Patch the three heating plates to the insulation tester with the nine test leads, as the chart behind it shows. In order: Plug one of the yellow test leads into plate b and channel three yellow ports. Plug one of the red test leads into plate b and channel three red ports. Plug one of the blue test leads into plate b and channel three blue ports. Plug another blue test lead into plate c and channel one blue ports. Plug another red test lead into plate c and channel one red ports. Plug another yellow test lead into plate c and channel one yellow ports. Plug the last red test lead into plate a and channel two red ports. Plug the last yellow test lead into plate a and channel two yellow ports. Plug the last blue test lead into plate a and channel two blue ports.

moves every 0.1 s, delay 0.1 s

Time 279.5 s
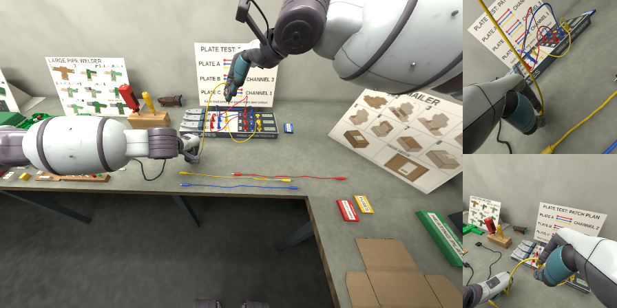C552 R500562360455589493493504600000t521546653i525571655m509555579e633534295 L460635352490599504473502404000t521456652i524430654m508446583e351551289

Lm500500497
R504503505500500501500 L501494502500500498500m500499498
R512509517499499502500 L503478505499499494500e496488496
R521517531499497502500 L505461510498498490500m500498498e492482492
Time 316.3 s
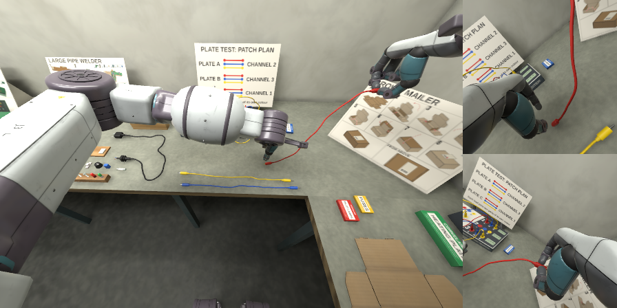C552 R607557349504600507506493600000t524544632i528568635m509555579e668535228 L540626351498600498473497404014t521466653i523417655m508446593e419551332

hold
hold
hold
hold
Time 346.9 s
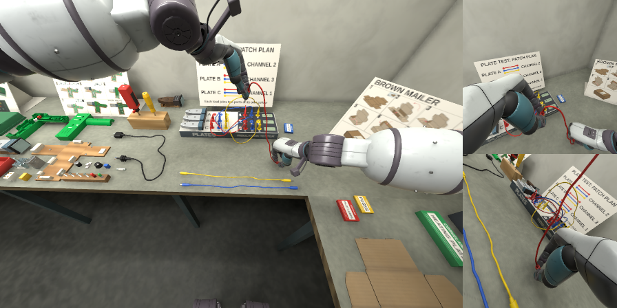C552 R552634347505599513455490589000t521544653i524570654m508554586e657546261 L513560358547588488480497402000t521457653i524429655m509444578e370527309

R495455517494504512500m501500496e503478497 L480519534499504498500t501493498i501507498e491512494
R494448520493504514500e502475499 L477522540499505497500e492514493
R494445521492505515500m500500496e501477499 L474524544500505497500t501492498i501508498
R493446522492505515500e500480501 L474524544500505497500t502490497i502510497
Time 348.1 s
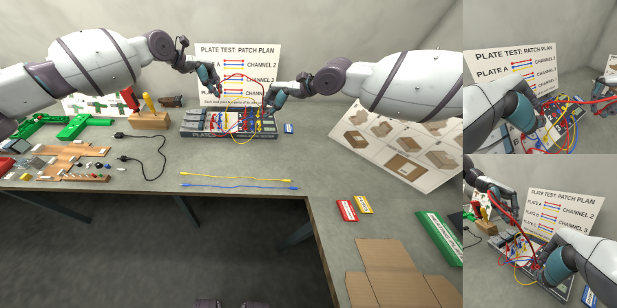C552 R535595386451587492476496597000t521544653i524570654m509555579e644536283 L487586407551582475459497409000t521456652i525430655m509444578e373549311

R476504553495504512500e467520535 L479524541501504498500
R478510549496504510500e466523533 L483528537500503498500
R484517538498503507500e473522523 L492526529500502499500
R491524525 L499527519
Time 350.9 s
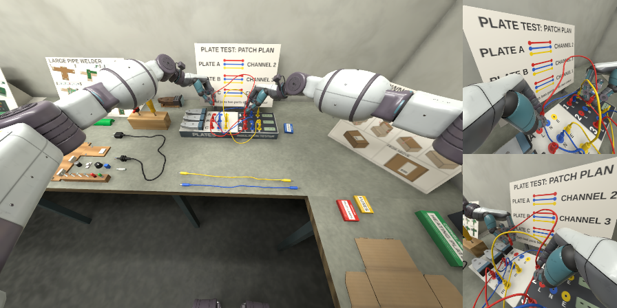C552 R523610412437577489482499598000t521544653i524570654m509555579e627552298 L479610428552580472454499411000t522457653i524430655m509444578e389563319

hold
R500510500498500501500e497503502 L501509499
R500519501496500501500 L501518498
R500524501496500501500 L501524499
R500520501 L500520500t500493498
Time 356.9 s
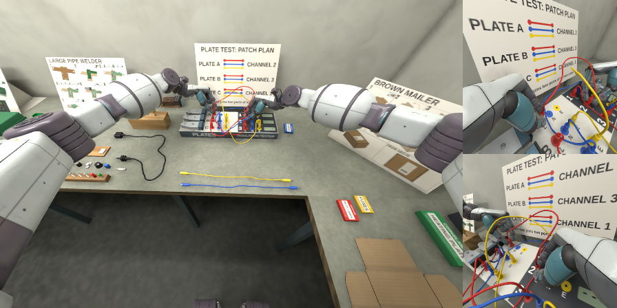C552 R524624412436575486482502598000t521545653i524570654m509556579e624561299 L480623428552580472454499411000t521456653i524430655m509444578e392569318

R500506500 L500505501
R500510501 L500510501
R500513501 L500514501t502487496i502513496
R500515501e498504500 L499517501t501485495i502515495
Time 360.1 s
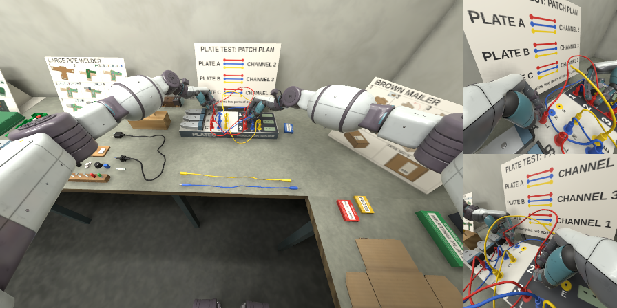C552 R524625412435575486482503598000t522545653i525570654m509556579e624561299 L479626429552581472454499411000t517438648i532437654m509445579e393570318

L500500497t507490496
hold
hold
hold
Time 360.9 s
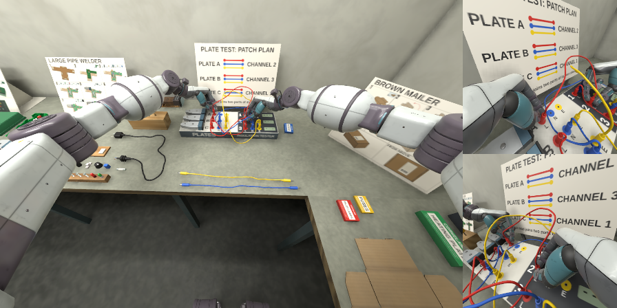C552 R524625412435575486482503598000t521545653i525570654m509556579e624561299 L479625429552580472454499411000t513442648i526434653m509445584e393570318

Lt506520505m500499508
Lt506513503m500500505
Li499499500
Lt502501500
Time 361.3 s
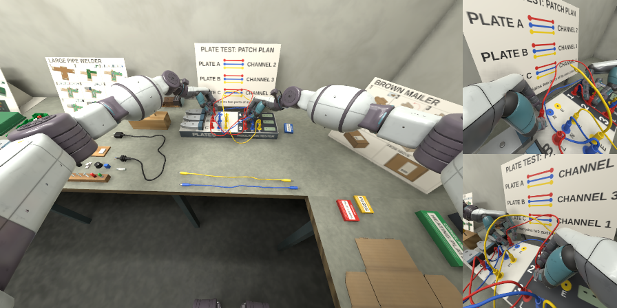C552 R524625412435575486482503598000t521545653i525570654m509556579e624561299 L480626428552580472454499411009t522463654i524422655m509446593e392571318

Lt500498500
hold
hold
hold
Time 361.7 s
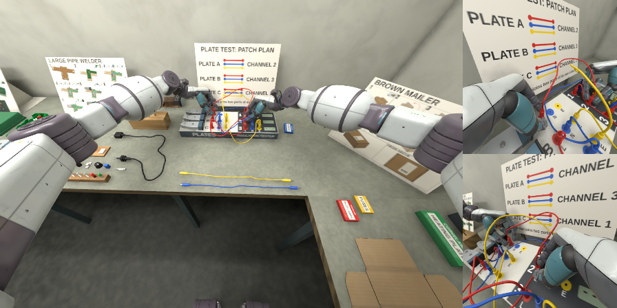C552 R524625412435575486482503598000t521545653i525570654m509556579e624561299 L479626428552580472454499411007t522462654i523423655m509446593e392571318

L500496500
L500492499
L499492499
hold
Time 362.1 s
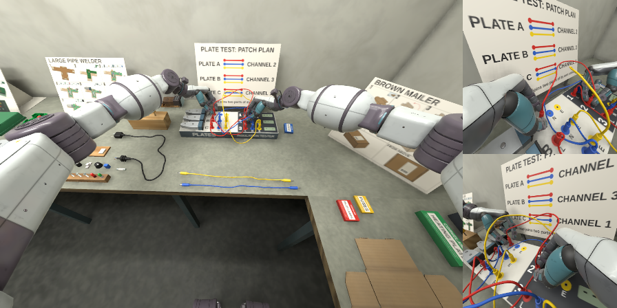C552 R524625412435575486482503598000t521545653i525570654m509556579e624561299 L479623428552580472454499411007t522462654i523422655m509446593e391570318

L500500500
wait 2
Lt500496500i501505500
Lt500494500i501506500
Lt500494500i501506500
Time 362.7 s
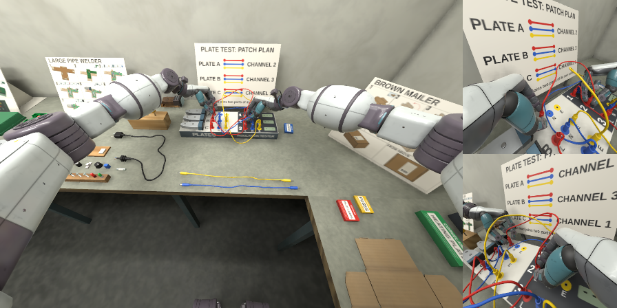C552 R524625412436575486482503598000t521545653i525570654m509556579e624561299 L479623428552580472454499411002t522458654i524426655m509446593e391570318

Lt499494500i500506500
Lt500495498i501506498
Lt501486495i503514494m500500497
Lt502478491i504522490m500501496
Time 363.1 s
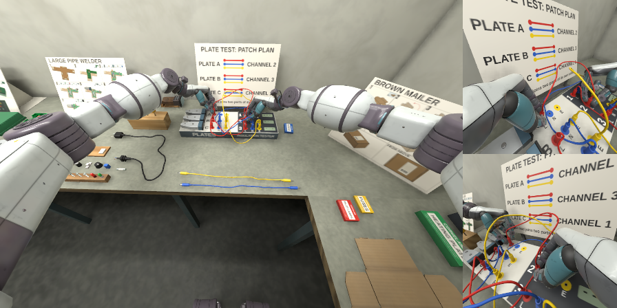C552 R524625412435575486482503598000t521545653i525570654m509556579e624561299 L479623428552580472454499411000t522456653i525429655m509446592e391570318

Lt503475490i504524490m500501496
Lm500500496
Lt503477491m500500496
Lm500500496
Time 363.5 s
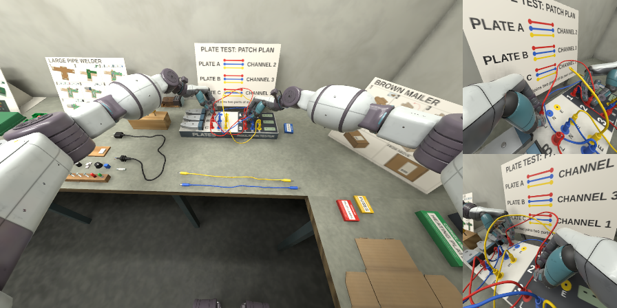C552 R524625412436575486482503598000t521545653i525570654m509556579e624561299 L479624428552580472454499411000t521455653i524429655m509446586e391570318

Lm500500496
hold
Lm500500496
hold
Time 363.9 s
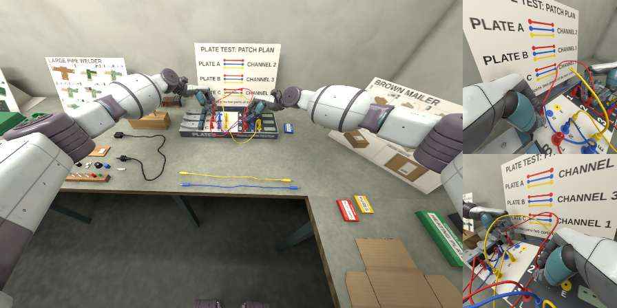C552 R524625412436575486482503598000t521545653i525570654m509556579e624561299 L479624428552580472454499411000t521455653i524429655m509446581e391570318

L500499500
Lm500499498
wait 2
L500504500
L500509500
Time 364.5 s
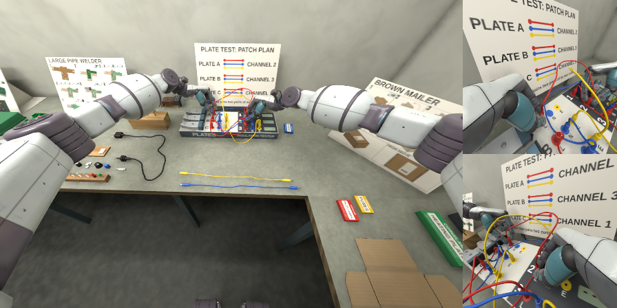C552 R524625412436575486482503598000t521545653i525570654m509556579e624561299 L479624428552580472454499411000t521455653i524429655m509445579e392570318

R500499500 L500514500
L500517499
L500516499
L500515499
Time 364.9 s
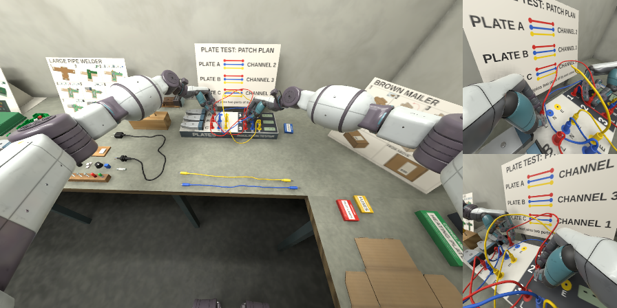C552 R524625412436575486482502598000t520545653i524570655m509556579e624561300 L479625429553580472454500411000t523455653i525430655m509445579e392572318

hold
hold
hold
R500498501 L501503499e499496502
R500497501 L501497499
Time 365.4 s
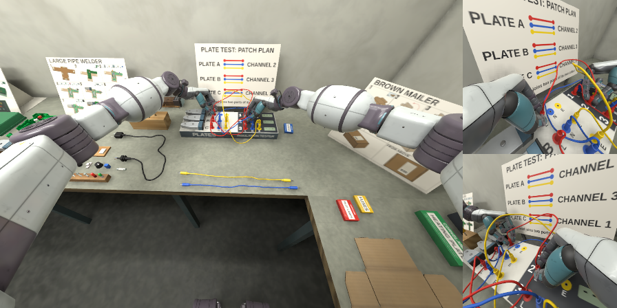C552 R524625412436575486482503598000t520545653i525570654m509556579e624561300 L479626428553580472454500411000t523456653i525430655m509445579e392571318

R500497501 L501496499
hold
hold
hold
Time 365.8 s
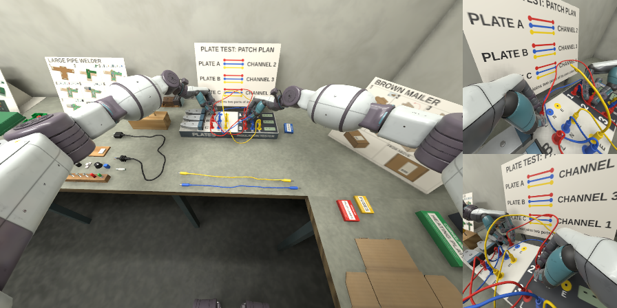C552 R524625412436575486482503598000t520545653i524570654m509556579e624561299 L479625428552580472454499411000t522455653i524430655m509445579e391570317

Ri504477491 Lt503480493i504520492m500499500
Rt503519494i503482493m500499502 Lt501491497i501508497
Rt502506498i501495498m500499506 Lt500501500i499500500m500501500
Rt501496500i499505500m499500508 Li499500500m500501500
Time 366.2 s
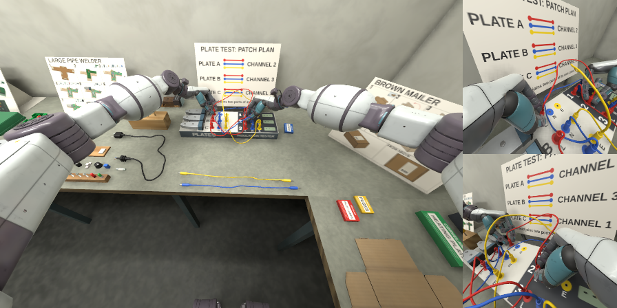C552 R524625412436575486482503598000t520544653i524571655m509555581e624561299 L479625428552580472454499411000t521457653i524429655m509445579e391570318

Rt501494500i499507500m499500511 Lt501500500i500499500
Rt502493501i499507500m499500510 L500500500t501500500
Rt501496501i499506501m500501509 Lt501502500i500498500
Rt500499500m500501506 Lt501504499i500496499
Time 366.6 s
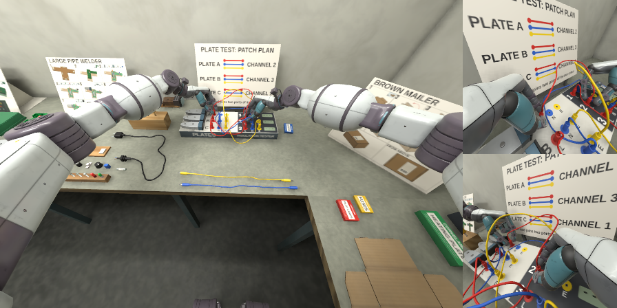C552 R524624412435575487482502598007t522538653i523578655m508553592e625560299 L480624428552580472454499411002t521458653i524427655m509445579e392570318

Rm500502505
Ri500501500m500503504 Lt500502500i499497500m500500502
Lm500500507
R501493502 L500492501m500501510
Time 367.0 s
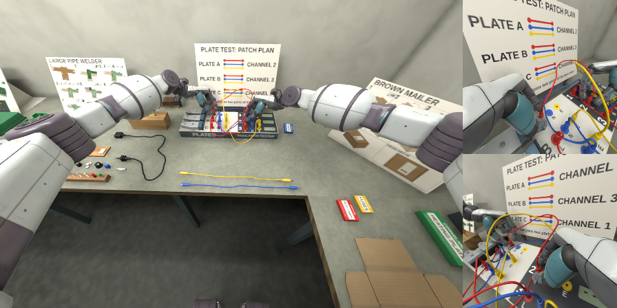C552 R523624412435575487482502598008t521538653i523580655m509553595e625560299 L480624428552580472454499411007t522462653i524423655m509446582e392570318

R501481502i500500499m499503502 L500480501
R501467502i500499499e504481501 L500466501m500499505
R500460500i500498500m499502500e505476501 L500458499i500499500m500500503
R501454499m500501499e506473500 L499453499m500500503
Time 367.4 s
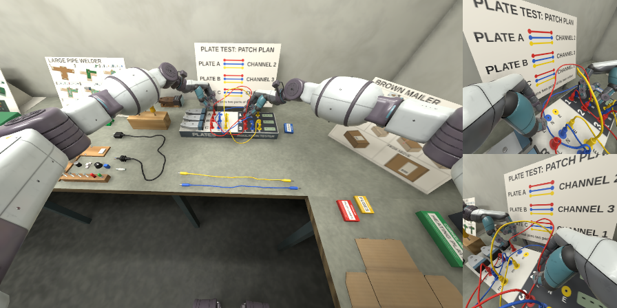C552 R524613412435575487482502598009t521538653i523579654m508556596e626554299 L480613428553580472454499411007t522462653i523423655m509446590e389564318

R502454498500500499500m500500498 L497452498500500501500
R509458493501501495500m500499498 L490457494501497504500e481471495
R516467486501503491500 L483465487502495507500m499499501e471469488
R520477483502503489500m500498499 L479476484503494509500
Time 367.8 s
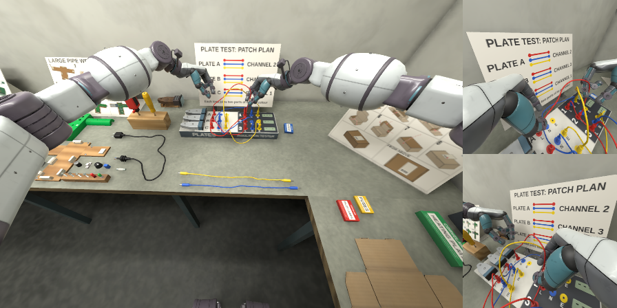C552 R527596409440579488484502599008t521538653i523578655m508556594e631541296 L476596425549583475457498410007t522462653i523422655m509446592e381553316

R517484484502503491500m501499499 L482483485503495508500
R510493491501501494500 L489492491502497505500
R505498498
hold
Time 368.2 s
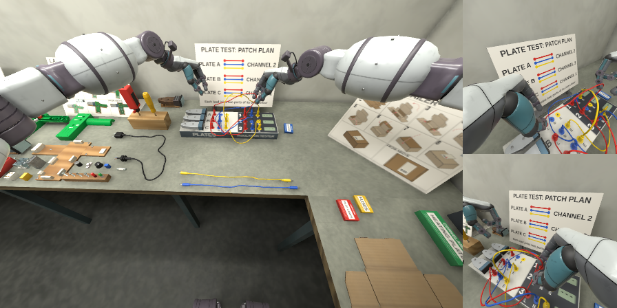C552 R532592405447584492487502599008t521538653i523579655m509555593e635534293 L470592422544588480462499408008t522462653i524422655m508445593e374548313

hold
hold
hold
hold
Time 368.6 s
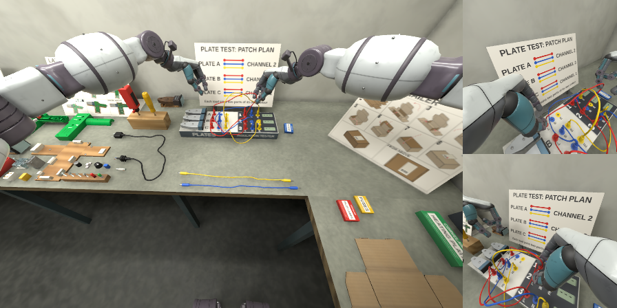C552 R532592405447584491487502599008t521538653i523578655m509555593e635534293 L470592422544588480462498408008t522462653i524422655m508445593e375548312

R499499499i500498499
L500501500
L500500499
Ri500499500
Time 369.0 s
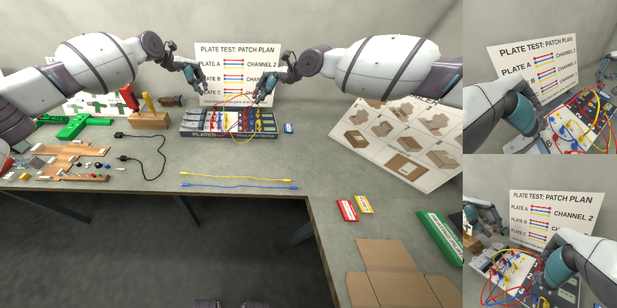C552 R531592405447584491487502599008t521538653i523578655m509555593e635534293 L470592422544588480462498408008t522462653i524422655m508445593e375548312

hold
hold
Lt500501501i500499501
Lt499509502i498488502
Lt499526503i498471502
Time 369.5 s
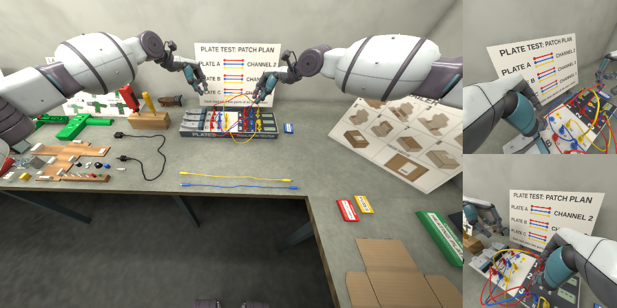C552 R532592405447584491487502599008t521538653i523578655m509555593e635534293 L470592422544588480462498408012t521464654i523418656m508445593e375548312

Ri500498500 Lt500537501i498459499
Lt501537498i500463496
Lt500528496
Lt500515497
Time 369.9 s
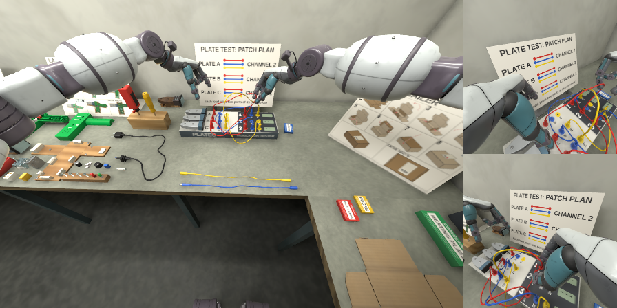C552 R532592405447584491487502599007t521538653i523577655m509555593e635534293 L470592422544588480462498408077t521507654i522374654m508445593e375548312

hold
hold
R506499489500500498500t500498500i500502499 L497504490501499502500t500497501i499503501
R513499478500500496500t500495500i499505499 L495509479501498504500t500493501i499507501
